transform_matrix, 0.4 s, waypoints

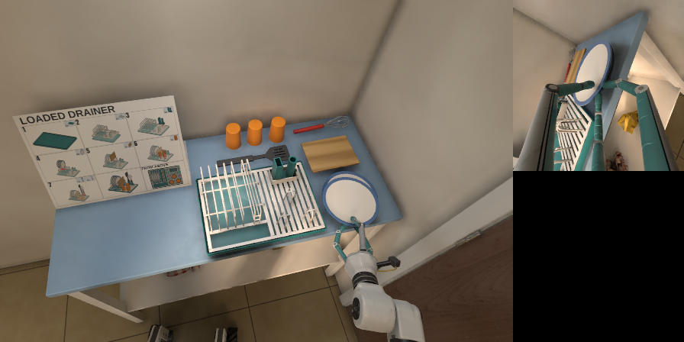R 474 -546 41, 90 -9 -42, -42 4 -91, 18, tips 0 -16 200, 13 8 199, -14 8 199. Base. Camera 100 -231 899, 54 -2 -84, 4 -100 5
matrix: -0.100 -0.422 0.901 0.474 -0.995 0.036 -0.093 -0.546 0.007 -0.906 -0.424 0.041; gripper: 0.018; thumb: 0.000 -0.016 0.200; index: 0.013 0.008 0.199; middle: -0.014 0.008 0.199
base: 0.000 0.000 0.000

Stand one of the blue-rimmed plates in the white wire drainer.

matrix: -0.100 -0.423 0.901 0.474 -0.995 0.037 -0.093 -0.546 0.006 -0.906 -0.424 0.041; gripper: 0.007; thumb: 0.000 -0.008 0.200; index: 0.009 0.005 0.199; middle: -0.009 0.005 0.199
